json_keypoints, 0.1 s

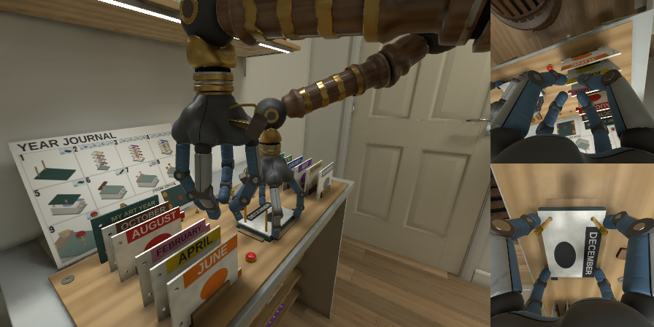R 552 9 834, -1 0 -100, 70 -71 -1, 149, tips 0 -86 179, 83 0 179, 1 83 179, -83 -1 179. L 504 252 987, 0 0 -100, -45 89 0, 34, tips 0 27 179, 27 0 179, 0 -26 179, -27 0 179. Base. Camera 249 504 1168, 59 -75 -30, -79 -61 -1
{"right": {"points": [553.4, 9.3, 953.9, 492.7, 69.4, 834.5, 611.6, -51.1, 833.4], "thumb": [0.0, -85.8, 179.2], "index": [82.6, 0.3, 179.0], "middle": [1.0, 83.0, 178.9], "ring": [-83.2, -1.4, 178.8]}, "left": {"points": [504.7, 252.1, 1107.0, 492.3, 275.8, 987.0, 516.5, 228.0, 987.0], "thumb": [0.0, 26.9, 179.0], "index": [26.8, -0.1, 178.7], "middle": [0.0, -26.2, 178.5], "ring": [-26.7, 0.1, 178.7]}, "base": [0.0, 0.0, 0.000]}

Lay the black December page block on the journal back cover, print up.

{"right": {"points": [554.5, 9.9, 956.5, 498.7, 65.1, 837.0, 607.8, -45.4, 836.0], "thumb": [0.0, -85.3, 179.2], "index": [81.6, -0.7, 179.0], "middle": [0.1, 82.0, 178.9], "ring": [-82.2, -0.5, 178.8]}, "left": {"points": [505.1, 252.2, 1106.9, 492.6, 275.9, 986.9, 517.0, 228.0, 986.9], "thumb": [0.0, 26.3, 179.0], "index": [26.3, -0.3, 179.0], "middle": [0.1, -26.3, 178.5], "ring": [-26.8, 0.2, 178.7]}, "base": [0.1, 0.1, 0.000]}
